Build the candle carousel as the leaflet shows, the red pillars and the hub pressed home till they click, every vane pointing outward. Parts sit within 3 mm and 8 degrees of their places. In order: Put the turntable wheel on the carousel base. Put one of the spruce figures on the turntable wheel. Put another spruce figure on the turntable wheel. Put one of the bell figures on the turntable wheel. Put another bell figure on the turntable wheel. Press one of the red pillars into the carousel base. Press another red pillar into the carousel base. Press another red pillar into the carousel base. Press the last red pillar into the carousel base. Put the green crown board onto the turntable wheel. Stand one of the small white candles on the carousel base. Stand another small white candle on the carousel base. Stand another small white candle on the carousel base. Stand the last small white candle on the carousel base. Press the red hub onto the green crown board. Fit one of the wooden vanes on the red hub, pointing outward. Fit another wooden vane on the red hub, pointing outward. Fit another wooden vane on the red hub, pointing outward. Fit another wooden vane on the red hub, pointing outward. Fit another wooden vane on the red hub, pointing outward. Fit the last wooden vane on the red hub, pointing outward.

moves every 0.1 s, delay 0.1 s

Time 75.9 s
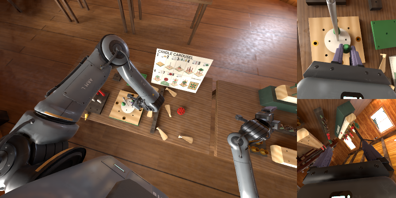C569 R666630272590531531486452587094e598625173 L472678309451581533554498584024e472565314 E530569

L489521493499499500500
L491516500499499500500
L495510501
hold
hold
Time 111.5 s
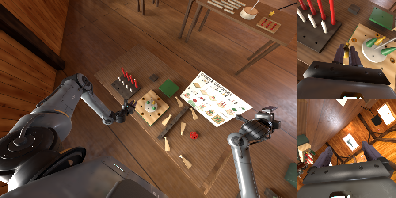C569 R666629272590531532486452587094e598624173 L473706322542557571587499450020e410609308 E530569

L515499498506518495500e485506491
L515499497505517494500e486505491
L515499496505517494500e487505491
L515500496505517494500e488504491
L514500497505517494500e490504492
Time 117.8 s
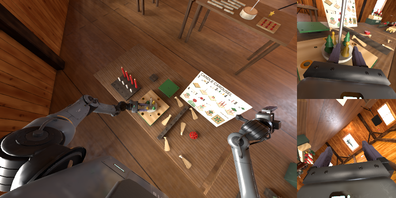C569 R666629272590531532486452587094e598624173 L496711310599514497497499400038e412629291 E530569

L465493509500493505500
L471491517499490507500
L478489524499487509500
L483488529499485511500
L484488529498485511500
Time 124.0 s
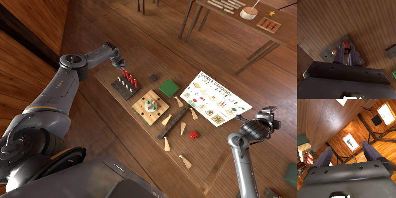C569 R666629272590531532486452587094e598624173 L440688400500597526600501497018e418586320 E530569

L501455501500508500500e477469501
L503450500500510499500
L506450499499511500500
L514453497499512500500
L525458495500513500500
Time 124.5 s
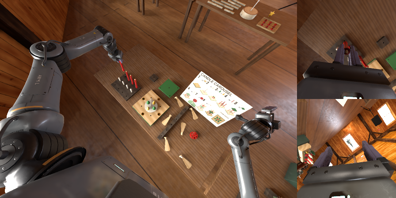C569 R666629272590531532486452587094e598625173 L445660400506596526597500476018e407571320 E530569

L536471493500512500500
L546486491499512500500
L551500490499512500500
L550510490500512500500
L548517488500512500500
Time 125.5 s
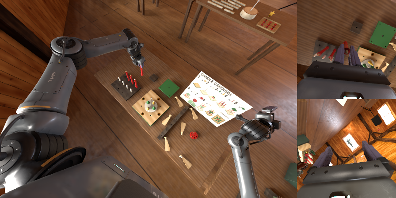C569 R666629272590531532486452587094e598624173 L491667382516597520577500437018e427573324 E530569

L527521459500512500500
L521520456500512500500
L517519455500512499500
L515519454500513499500
L514518453500512500500
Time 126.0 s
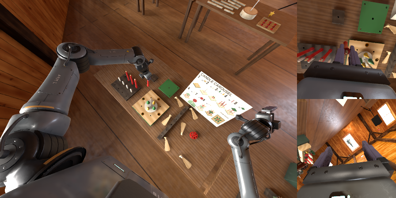C569 R666629272590531532486452587094e598624173 L502678358521596516560500420018e426578323 E530569

L513518455500511500500
L511515462499510500500
L508511471499508500500
L506506482
L503504491500501500500
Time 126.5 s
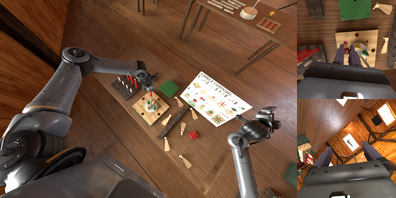C569 R666629272590531532486452587094e598624173 L508685340523597512547500412018e427582322 E530569

L501502496
hold
hold
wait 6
L501503500
L501506500
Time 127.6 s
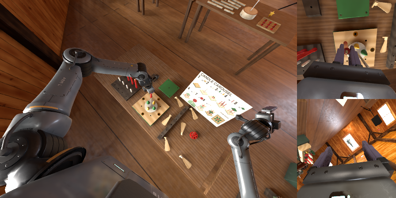C569 R666629272590531532486452587094e598624173 L508686339523597512547500412018e428583322 E530569

L501506500
L500504500
L500504500
L500504500
hold
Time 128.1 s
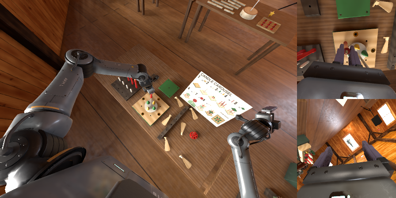C569 R666629272590531532486452587094e598624173 L509688339523597512547500412018e428584322 E530569

hold
L499500499
L499498499
L499498499
L499499500
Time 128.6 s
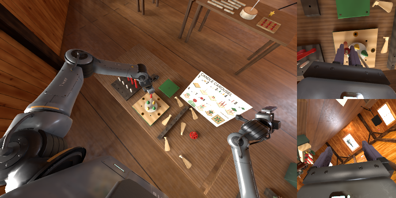C569 R666629272590531532486452587094e598624173 L508688339523597512547500412018e428584322 E530569

hold
L500502499
L500503499
L500503500
hold
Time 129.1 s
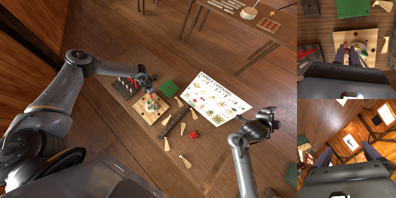C569 R666629272590531532486452587094e598624173 L508689338523597512547500412018e428584322 E530569

L500501500
hold
hold
L500504500
L500507500
L500508500
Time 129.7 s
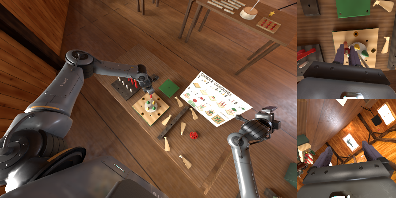C569 R666629272590531532486452587094e598624173 L508691338523597512547500412018e428585322 E530569

L500508500
L500507500e503501500
L498509499500500501500e505501500
hold
L498508498
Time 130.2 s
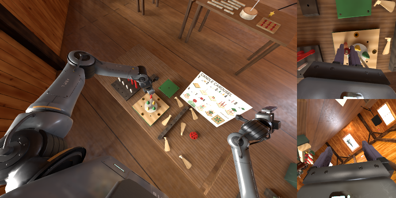C569 R666629272590531532486452587094e598625173 L509692339523596513547500412019e429585322 E530569

hold
hold
L498505498
L498502498
L499500499
L499498499
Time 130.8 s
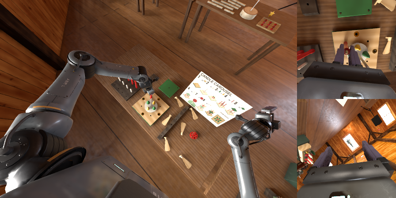C569 R666629272590531532486452587094e598625173 L508692339523597513547500412018e429585322 E530569

hold
L500498500
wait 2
L501499500500500500519
hold
L500500500
hold
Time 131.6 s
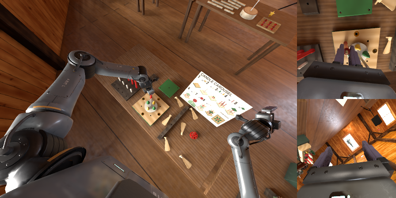C569 R666629272590531532486452587094e598624173 L508692339522597513547500412018e430585322 E530569

hold
L500500500
hold
hold
L498490499
L495479497
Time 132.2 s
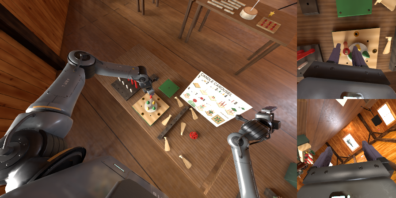C569 R666629272590531532486452587094e598624173 L508689338523597513547500412037e429584322 E530569

L491470498
L487466500
L480474510
L473485521
L468493529
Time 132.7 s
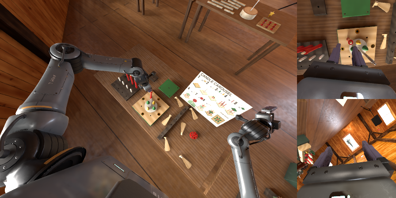C569 R666629272590531532486452587094e598625173 L499676342523597513547501412037e417576322 E530569

L464497534499499500500
L462499537
L462499537e481494495
L463499537e484493495
L463499537e488494496
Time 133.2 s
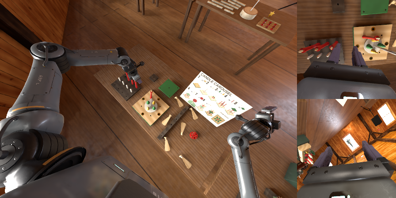C569 R666630272590531532486452587094e598624173 L476675364523597512548500412037e406573320 E530569

L463499536500499500500
L462498537
L463498536
L464499534
L470499529
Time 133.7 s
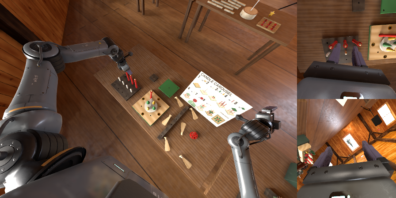C569 R666629272590531532486452587094e598624173 L458674382523597512549499413037e404573319 E530569

L478499522
L486500514
L492500508
hold
hold
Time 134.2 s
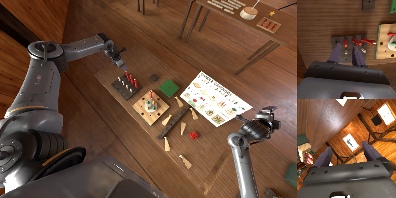C569 R666629272590531532486452587094e598624173 L451674389523597512549500413037e406573320 E530569

L500500500
hold
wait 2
L498509498
L495519497500499499500
L496527497
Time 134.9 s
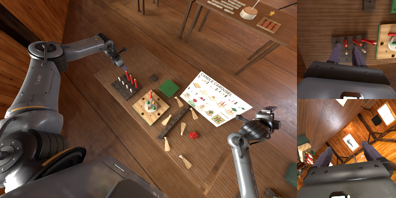C569 R666629272590531532486452587094e598624173 L450676389523597512549500413037e406575319 E530569

L500530500501500500500
L504528501
L505524502
L504517502
L502510502
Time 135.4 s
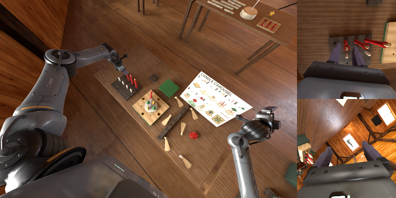C569 R666629272590531531486452587094e598624173 L451691389523596513549500413037e413584320 E530569

L501504501
hold
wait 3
L500500500500500500462
hold
hold
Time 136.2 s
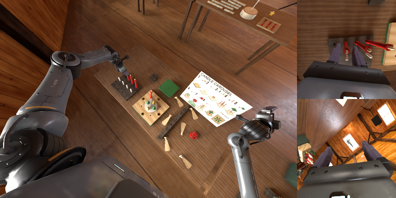C569 R666629272590531532486452587094e598624173 L451693390523596513549500413037e414585320 E530569

hold
hold
hold
hold
hold
L500490500
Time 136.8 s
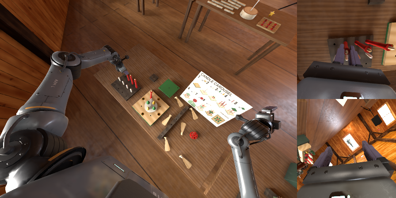C569 R666629272590531532486452587094e598624173 L451693390523596513549500413018e414585320 E530569

L499478500
L497465497500501500500
L495457491500503500500
L499459480499504500500
L505468469499504500500
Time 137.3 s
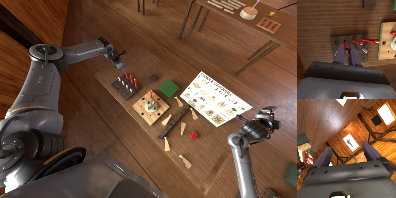C569 R666629272590531532486452587094e598624173 L450674385523596513546501411018e401573318 E530569

L514482459499504500500
L520494454499505500500e481493491
L524500452500505500500e487496494
L524503452500504500500e491498495
L524504452499505500500
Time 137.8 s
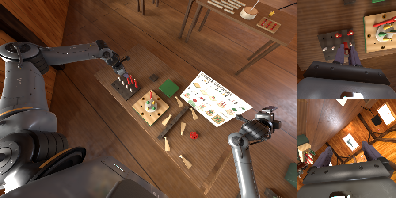C569 R666629272590531532486452587094e598624173 L461670360524597511539501408018e391569313 E530569

L524504453499505499500
L524505453500504500500
L524504452500504500500
L525504452500505500500
L524506454499505500500
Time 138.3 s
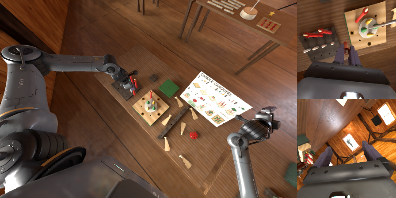C569 R666630272590531532486452587094e598625173 L475673331525597508529501404018e392572314 E530569

L524512458499505500500e519507509
L524519464500504500500e522511510
L519524476500503499500e523512508
L513525488500503500500e516514505
L506518497500502500500e511511502
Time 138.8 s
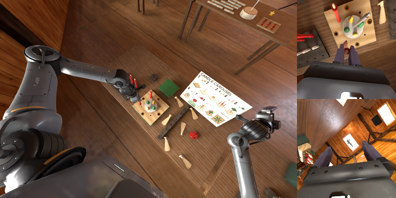C569 R666629272590531531486452587094e598624173 L485683317525597506523500403018e403578318 E530569

L503510500
L501504501
hold
L500500500
hold
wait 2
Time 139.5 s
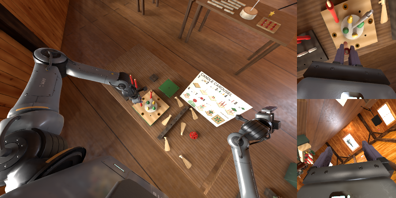C569 R666629272590531532486452587094e598624173 L485686317526596506522500403018e404579318 E530569

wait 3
L500503500
L500506499
L500506499
L500504500
L500503501
L500504501
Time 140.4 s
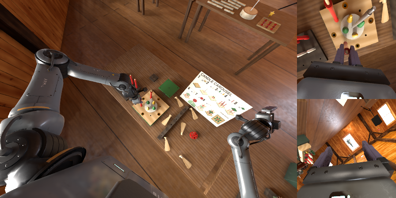C569 R666629272590531532486452587094e598624173 L486688317526597506522500403018e405580318 E530569

hold
hold
hold
L500503500
L500507500
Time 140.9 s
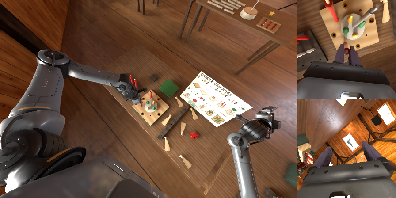C569 R666629272590531532486452587094e598624173 L486690317526596506522500403018e405581318 E530569

L500509499
L500508499
L500507500
L499509500
L498509498
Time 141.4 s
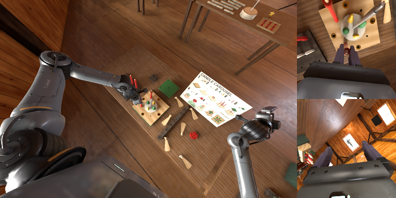C569 R666630272590531532486452587094e598625173 L486692318526596506523500403019e406583318 E530569

hold
hold
L498505498
L498502498
L499500499
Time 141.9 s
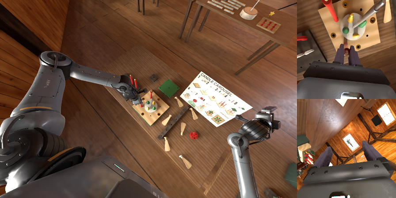C569 R666630272590531532486452587094e598625173 L486692317526596506523500403018e405583318 E530569

L500499500
L500498500
hold
hold
L500499500500500500519
L500500500
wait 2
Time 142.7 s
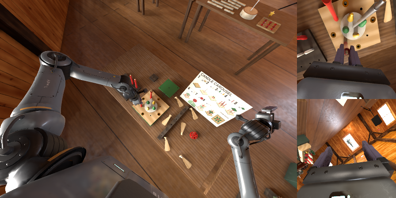C569 R666629272590531532486452587094e598624173 L485692317525597506523500403021e406583318 E530569

hold
hold
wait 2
L497490500
L494478499
L491469501
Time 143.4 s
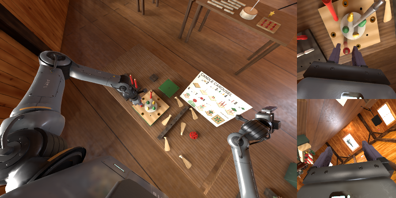C569 R666629272590531532486452587094e598624173 L485689317526596506523500403037e403580318 E530569

L488467504499501501500
L485476517499503503500
L484488531499504505500
L482496541499505506500e504489503
L480499548499505506500e506489504
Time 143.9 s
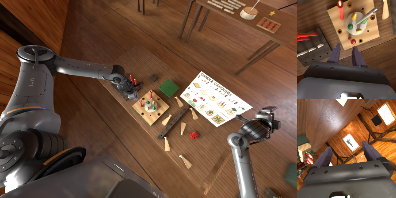C569 R666629272590531532486452587094e598625173 L477677327521598504518500402037e398572317 E530569

L479501551499505506500
L479501550499506506500
L480501550499506506500
L479502550500505507500
L479501550500505507500
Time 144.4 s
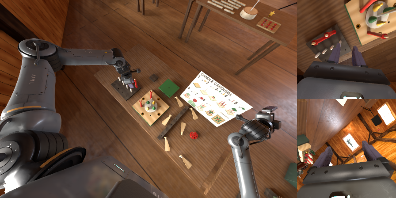C569 R666629272590531532486452587094e598624173 L466677355510600500507500400037e407570320 E530569

L481501549500506506500
L484501542500505505500
L487501532500503504500
L491500520
L495500511501501501500
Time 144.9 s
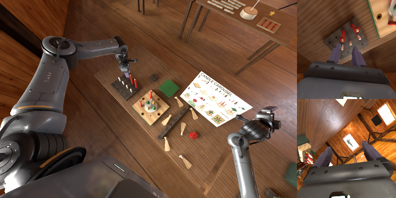C569 R666629272590531531486452587094e598624173 L457677377501600499499499400037e421572323 E530569

hold
L499501501
hold
hold
L500500500
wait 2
L507506500
